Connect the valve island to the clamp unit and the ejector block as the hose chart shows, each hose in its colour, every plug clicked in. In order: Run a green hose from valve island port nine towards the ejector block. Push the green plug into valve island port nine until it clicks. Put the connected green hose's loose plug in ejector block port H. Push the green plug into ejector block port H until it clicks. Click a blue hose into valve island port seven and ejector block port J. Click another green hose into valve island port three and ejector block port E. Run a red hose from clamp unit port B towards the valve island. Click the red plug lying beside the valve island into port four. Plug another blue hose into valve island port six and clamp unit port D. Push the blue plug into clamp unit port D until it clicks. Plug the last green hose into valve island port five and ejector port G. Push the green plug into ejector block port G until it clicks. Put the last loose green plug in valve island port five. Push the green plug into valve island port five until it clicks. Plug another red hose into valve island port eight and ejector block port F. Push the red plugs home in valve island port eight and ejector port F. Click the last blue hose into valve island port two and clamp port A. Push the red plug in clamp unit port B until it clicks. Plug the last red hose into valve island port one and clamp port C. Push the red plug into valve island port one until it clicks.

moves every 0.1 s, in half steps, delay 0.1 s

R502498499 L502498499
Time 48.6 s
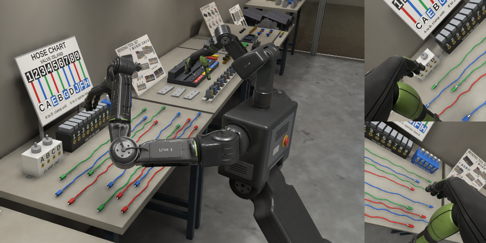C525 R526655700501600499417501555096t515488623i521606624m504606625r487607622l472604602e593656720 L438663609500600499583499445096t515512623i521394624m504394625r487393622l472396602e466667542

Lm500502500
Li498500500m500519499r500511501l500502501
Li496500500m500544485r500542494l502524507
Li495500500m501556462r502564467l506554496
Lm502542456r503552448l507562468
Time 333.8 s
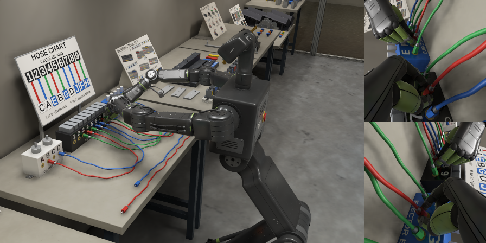C525 R436727762444580522458496409001t513536624i516558624m507545563r490543556l478542551e542675759 L421727723443580520471504404001t513464624i516442625m507455562r490457556l478458551e473676625

hold
L487498494501498502500
R496500495t507520492i494484493
hold
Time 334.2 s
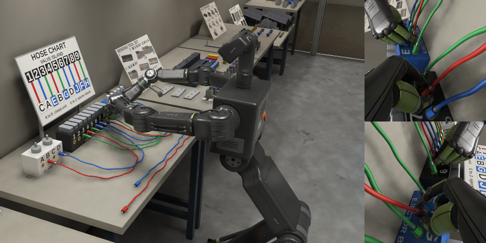C525 R436726763444580522458496410000t509539622i525555624m507545563r490543556l478542551e541675759 L421727723443580520471504404001t513464624i516442625m507455562r490457556l478458551e474676625

Rt511519493i496483492
hold
hold
hold
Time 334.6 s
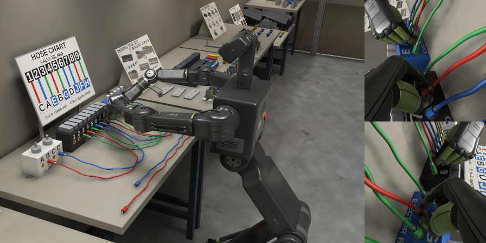C525 R435726763444580522458496409000t511537623i521557624m507545563r490543556l478542551e541675759 L421727723443580520471504404001t513464624i516442625m507455562r490457556l478458551e474676625

Rt508520492i497483492
R497502497t508516494i497487494
Rt508514496i497489496
Rt507512496i501491497
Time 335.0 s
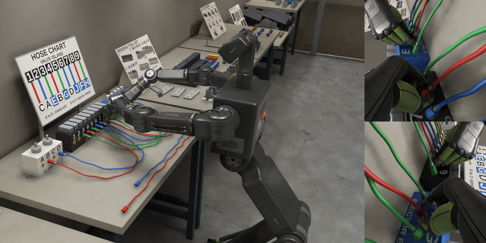C525 R435727762444580522458496409001t514536623i516559624m507545563r490543556l478542551e541676758 L421727723443580520471504404001t513464624i516442625m507455562r490457556l478458551e474676625

Rt505510497i501492497
Rt503509497i501492497 Lt502475490
Rt502508498i501492498 L487496494
Rt501507498i501493498
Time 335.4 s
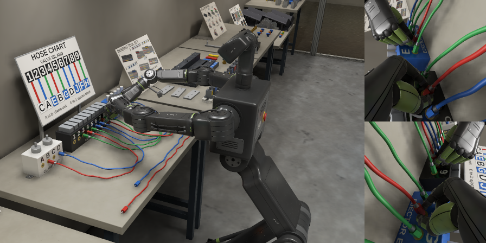C525 R435727762444580522458496409001t516536623i516560625m507545563r490543556l478542551e541676758 L421727723443580520471504404001t513464624i516442625m507455562r490457556l478458551e474676625

hold
hold
Rt501506498
Rt500503499i500496499 Lt500487496i502512496
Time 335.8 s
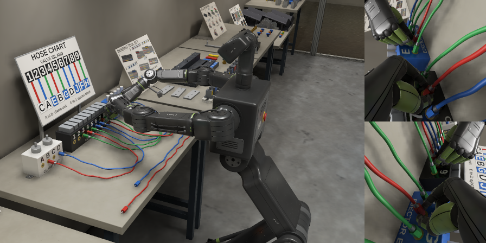C525 R435727762444580522458496409001t516536624i516561625m507545563r490543556l478542551e541676758 L421727723443580520471504404001t513464624i516442625m507455562r490457556l478458551e474676625

R499498498t500499500i500499500 L492496495t500501500i500501500
R501498497t500498500i500502500 L496498495t500502500i500498500
Rt500497500i500503500 L503498497t500504500i499496500
R505496496i500503500 L509498496t501506500i500495500m500500502r500501502l500501501
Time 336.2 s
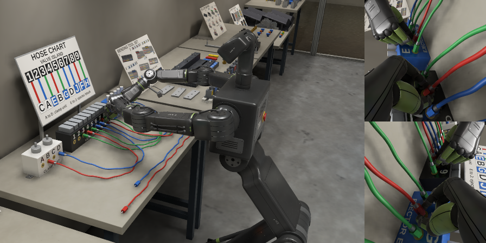C525 R434727762444580522458496409004t516534624i516562625m507545563r490543556l478542551e541676759 L420727723443579520471504404004t513466624i516440626m507455562r490457556l478458551e473676624

R510494492 L510496494t502506500i499494500m500503504r500504503l501502505
R515494490499496498500t500497500i500501500m500499502r500499502l500499501 L514496492499504496500t502503500i500496500m500500506r500501505l500501503
R521498488497488493500t500497500m500499506r500498504l501498503 L518498491496512491500t502502500i499497500m500502505r500501503l501502506
R525500486496488491500t500497500m500499508r500497505l501498506 L521500492498514490500t502502501m499500506r500499505
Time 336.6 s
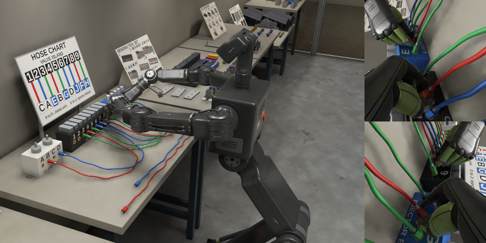C525 R437727761445581521460496408008t515532624i516564625m507544564r490543557l478541552e543675760 L422727722445581521470503405010t514471624i515435625m507456567r490459560l478460554e473676623

R524502484t500498501m499500508r500499506l501498504 L523500493500510494500m499500505
R519502488i499501501l500500502e512494508 L519498493m500499504l500500502
R512500491r500501503l500500502 L510498494500500500500t500499500i500501500m500500502r500500502
Rt500499500m500500502r500500502 Lm500500502
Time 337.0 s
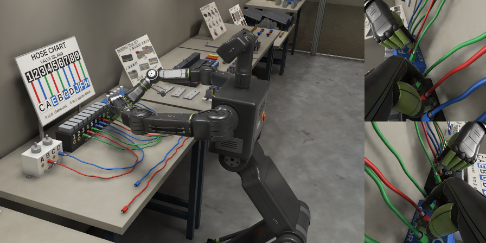C525 R441728759447583517464496407011t515529625i515565626m506543572r490541563l479539556e545674761 L426728721449583523464504407012t515473625i515433625m506457573r490459564l478461559e472677621

Rr500500502l501499502
Rl500500502 Li500501500r500501501
Rr500499501
Rr500499501 L503496497
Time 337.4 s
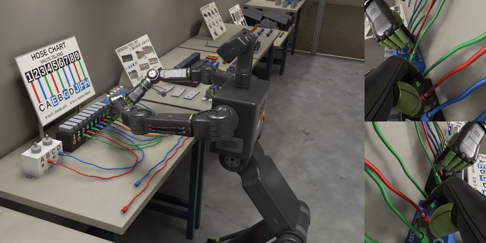C525 R441728759447583517464496407011t515528624i515566626m506543574r490541565l478539559e545674761 L426728721449583523464504407011t515472625i515434626m506457574r490460566l478461559e472677621

L502494495
R500498496 L500494494
hold
R500498496
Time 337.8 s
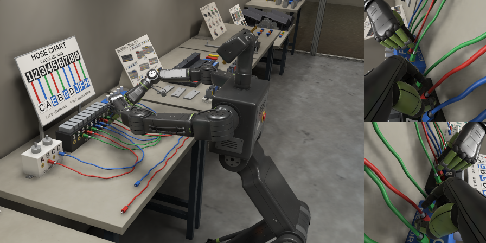C525 R441728759447583517464496407011t515528624i515566626m506543574r490540566l478539559e545674761 L426727721449583523464504407011t515472625i515434626m506457574r490460566l478461559e472677621

Ri500500499
Rt500505500i501493500 Lt500494500i501506500
hold
Rt500505500 Lt500494500i501506500
Rt500505500i501493500 Lt499495500i500506500
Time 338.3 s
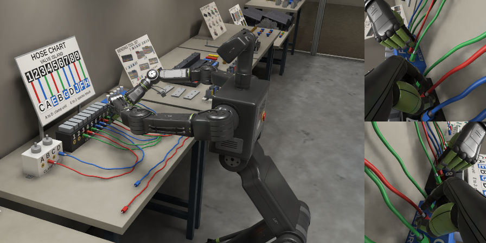C525 R441728759447583517464496407004t515533624i516559626m506543574r490540566l478539559e545674761 L426727721449583523464504407003t516466625i516440626m506457574r490460566l478461559e472677621

Rt500504500i501493500 Lt499494500i500505500
Rt499500500i501493499 Lt499499500i500506500
Rt500505498i501493497 Lt500497499i501503499
Rt501514495i502487494m500500497r500500498l501500498 Lt501487495i502513495m500500499r500500499l501500499
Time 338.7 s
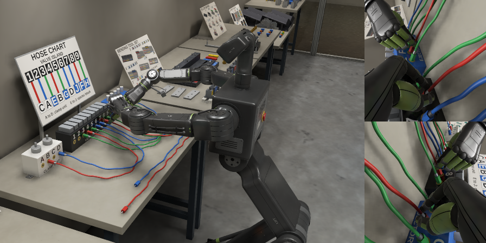C525 R441728759447583517464496407000t515533625i517553626m506543574r490540566l478539559e545674761 L426727721449583523464504407000t515465625i516444626m506457574r490460566l478461559e472677621

Rt502524492i503479491r500500497 Lt502475490i504522490m500500497r500500497l501500497
Rt502524491i504477490m500500497l501501497 Lt504468486i506529485
R501496497t502524491m500500497r500500497 L499496498t503472488i505526487m500500497r500500497
R496492501i503476488m500500497r500500497l501500498 L496496501t502478491i504521491m500500497r500500497l501499498
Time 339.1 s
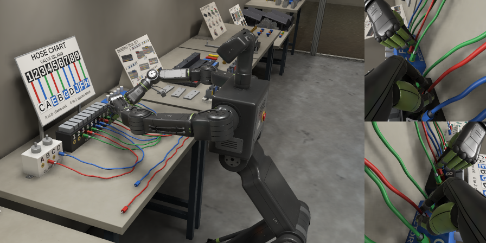C525 R441728759447583517464496407000t515536624i517553626m506543570r490540563l479540557e545674761 L426727721449583523464504407000t516462624i516445625m506457571r490460563l479461556e472677621

R491490504t503525490m500500497r500500497l500500498 L493496503t502477490i504522490m500500497l501499498
R487492505t503528488i505473486m500500497r500500497l500500498 L487496501t502474489i505525488m500500497r500500497l500499498
R487496505t503530486i505471484m500500497r500500497l500500498 L485498499t502472487i506528486m500500497r500500497l500500498
Rm500500497l500501498 Lt502470486i506529485m500500497l500500498
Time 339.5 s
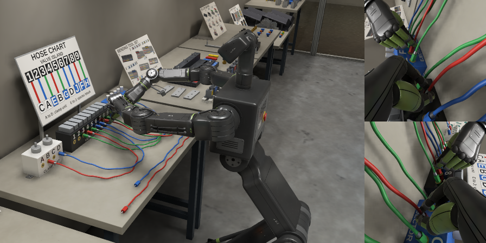C525 R440727760447583517464496407000t516536624i517552625m506544566r490540559l479540554e543675760 L426727722450583523464504407000t518462624i516445626m506456567r490460559l479460554e473677624

R488496502m500500497r500501498l500501498 Lm500500497r500499498l500499498
Rm500501498l500501498 L488498496t501471486m500500497r500499498
hold
Rm500501499r499501499l500501499 Lm500499498r499499499l500499499
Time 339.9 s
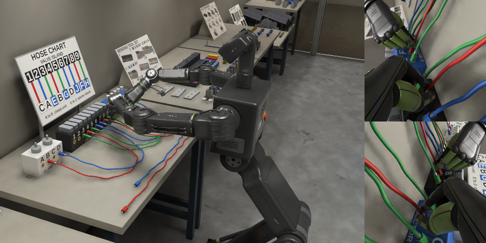C525 R440727759447583516464496407000t516536624i517552625m506544564r490541557l478541552e542675760 L426727722450583523464504407000t518461624i516445626m506456564r490459557l479459552e473677624

L487498494
R489494504 L484496491
R485494506r500501499 L479496489r500498499
R481494507 L475498490
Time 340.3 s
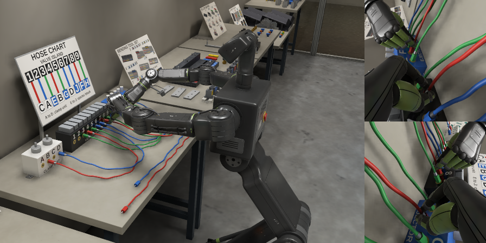C525 R440727759448584516464496407000t517536624i517552625m506545563r490542557l478542551e542675759 L425727722450583523463504407000t518461624i516444626m506455563r490458556l478458551e473677623

R479494508 L474500493
R478494509 L473498496
L470498494
R484496508 L479500495
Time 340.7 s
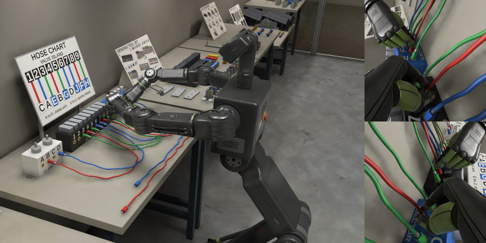C525 R439727760448584516464496407000t518536624i517552625m506545563r490542556l478542551e540675758 L424727722450583524463504407000t518461624i517444626m506455563r490457556l478458551e474678625

R490496506 L483500494
R498496501 L493498494
R505496496 L502498495e491490486
R509496495501500502500 L509498495e491488488
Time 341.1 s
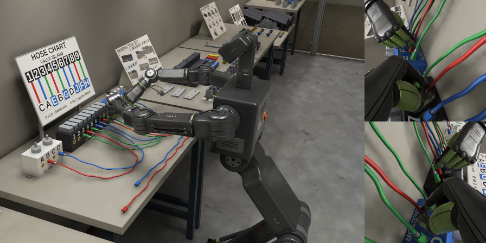C525 R439728760447583517464496407000t517536624i517552625m506545563r490542556l478542551e542675760 L424727721450583523464504407000t517461624i516445626m506455563r490457556l478458551e473677623

R510492492 L509496495
R508490493r500501499 L509496495
hold
hold
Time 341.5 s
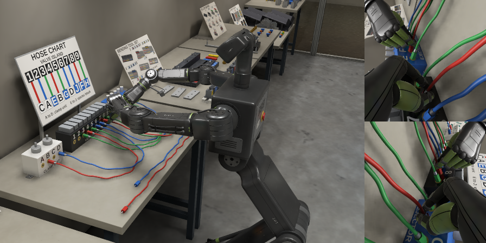C525 R439728759447583517464496407000t517538624i517550625m506545563r490543556l478542551e544675761 L425727721449583523464504407000t516461624i516444626m506455563r490457556l478458551e472676621

R502494495t502527488i505474486 L503496497t503472487i506529485
R501496497t501519492i504483491m500500502r500499502l500499501 L501498497t502481491i504520490m500500502r500501502l500501501
R501496497t499504498i500501498m500499507r500498506l501499503 Lt500497498i501504497m500500504r500501504l501501502
Rt498492501i498513501m500499506r500498509l501498507 Lt499509500i499492499m500502508r500503507l501502507
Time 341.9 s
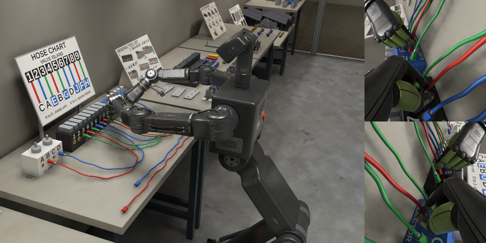C525 R439728760447583517464496407000t517538623i517551624m506544565r490542558l478541552e543675760 L425727721449583523464504407000t516462624i516444625m506455565r490458558l478459552e472676622

R502496495t498489501i498515501m500499508l501498506 L505496496t499511501i499490500m500501509r500502508
R504492494t498488501i498515501 L505492496t500511501i499489501l500501505
R507480495i500506500r500500502l500500502 L504480494t500506501i499495501m500500502r500500502l500501502
R511468496t500499500i500501500m500500502l500500502 L507468491t500501500i500499500m500500501r500500501
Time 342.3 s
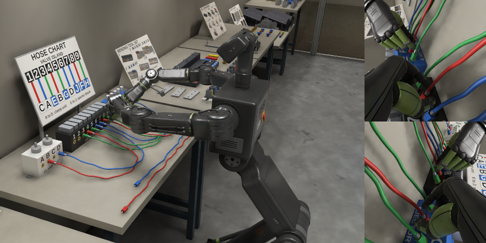C525 R440726759446583517464496407013t515526624i515566625m506543573r490541565l479539558e544674761 L425726721449583523464504407012t515473624i515433625m506456573r490460565l479461559e472675621

R523456500502508499500 L515454477500494500500i500501500r500500501l500500501
R539452502503516501500 L522452462499486503500
R553464505503526501500e569462534 L527466441499478503500e477460429
R560484507503532501500 L529486425501470502500e480480424
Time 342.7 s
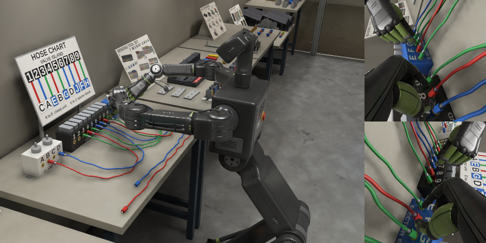C525 R447718760448582524454497411012t515527624i515566625m506543574r490540566l479539560e555668767 L429717714446582518473503404011t515472624i515434625m507457574r490460566l478461560e467667610

R562496511503536503500 L527498415501466502500e484488425
R562498511503536503500i500501500 L527498413501464502500t500501500e490496429
R564500512501536502500 L527502413499464503500
R564494510501536504500 L525496413499464503500i500499500
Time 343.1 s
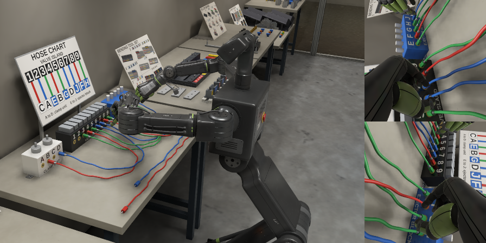C525 R460717764455581539433498426012t515527624i515566625m506543574r490540566l479539560e570661771 L434717695441581504498503400012t515473624i515434625m507457574r490460566l478461560e465666594

R564498510503538501500 L525500413499464503500
R562498511503538501500t500499500 L525498413499464503500
R563498512503538503500 L525500413499464503500
R563500514503538503500 L525502413499464503500
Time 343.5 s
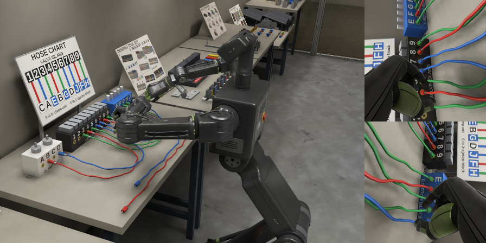C525 R475718767466579551415498447013t515527624i515567625m506543574r490540566l479539560e583661772 L439717676440579488524504403013t515473624i515433625m507457574r490460566l478461560e465668583

R561500515503538503500 L526504411497462503500e504500464
R563502514503538503500 L525506409497462503500t500501500
R563504514503536503500 L525508409497464503500
R563506514503536503500 L524512407499464503500
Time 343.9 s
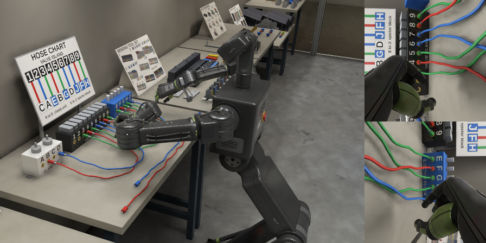C525 R488719770479577560404497471013t515527624i515567625m506543574r490540566l479539560e592664771 L445718657443577473548505412013t515474624i515433625m507457574r490460566l478461560e466670575

R565508514503538503500 L524514407499462503500
R565512514503538501500 L524516407496462501500e508512469
R565514514503536501500 L524518405496464501500e511510472
R566516515503536503500 L526520405497464503500
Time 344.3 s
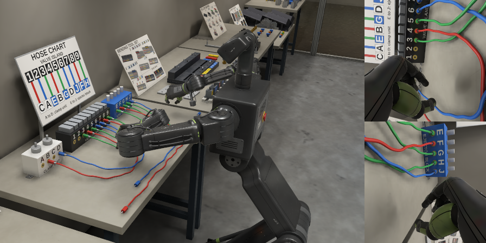C525 R503721774495576565400495498013t515527624i515567625m506543574r490540566l479539560e599665770 L450721637450576459569506428014t515474624i515433625m507457574r490460566l478461560e469672567

R566516515503536503500 L525522403497462503500
R566516515503536501500 L524522405496464501500
R561514513503534501500 L520518413496468501500
R552512512503530501500 L520516424498472501500
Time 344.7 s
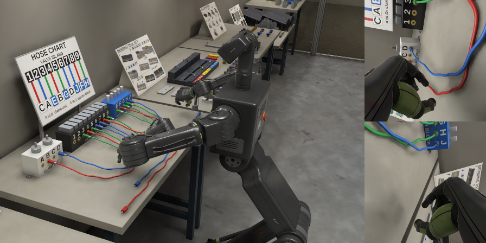C525 R517725778511575565403493524013t515527624i515567625m506543574r490540566l479539560e603666769 L455725617461575447585507448014t515474624i515433625m507457574r490460566l478461560e473676558

R540510508503522501500 L515512445498478501500e510504477
R527506504502514499500 L509508462498484501500
R514502503 L505502481
R504500500500502500500
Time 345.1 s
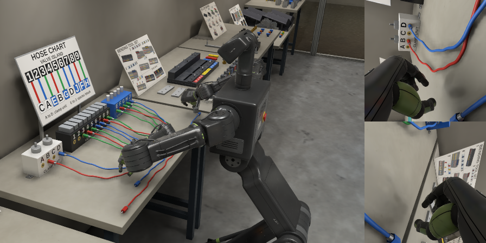C525 R524727780518574565407492535013t515527624i515567625m506543574r490540566l479539560e604666769 L458727608467574442590508458014t515474624i515433625m507457574r490460566l478461560e475677554

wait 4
L499500498
hold
L499500498
hold
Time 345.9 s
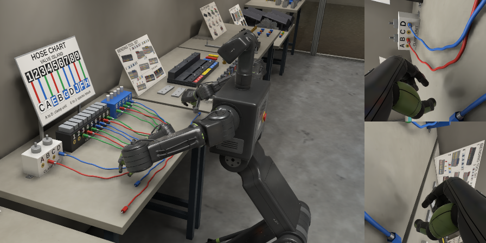C525 R524727780518574565407492535013t515527624i515567625m506543574r490540566l479539560e604666769 L458727608467574442590507458014t515474624i515433625m507457574r490460566l478461560e475677554

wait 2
B492500500
B478500500
B467500500
B466500501
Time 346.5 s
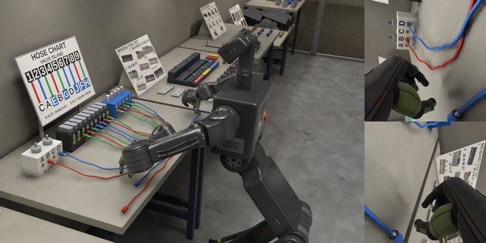C525 R528727778518574564407493535013t515527624i515567625m506543574r490540566l479539560e612666766 L462727607467574441590507458014t515474624i515433625m507457574r490460566l478461560e482677551

L507496497501500502500 B477500501
hold
hold
L482506505
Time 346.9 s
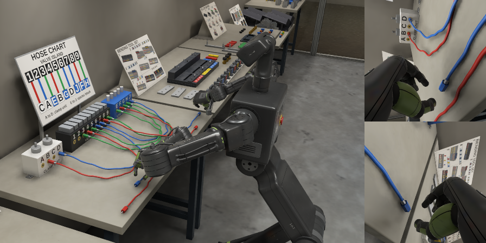C525 R538726774517574565407491535013t515527624i515567625m506543574r490540566l479539560e616666764 L472726603466574442590509458014t515474624i515433625m507457574r490460566l478461560e488678549

hold
hold
hold
hold
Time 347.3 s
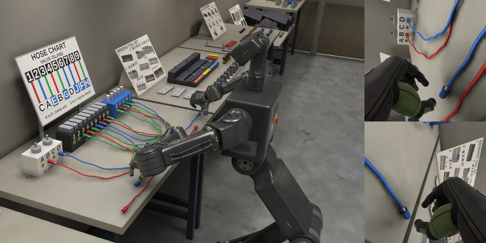C525 R536727775518574565407492535013t515527624i515567625m506543574r490540566l479539560e617666764 L470727604467574442590508458014t515474624i515433625m507457574r490460566l478461560e487677549

hold
hold
hold
R501510497 L501510497t501499500
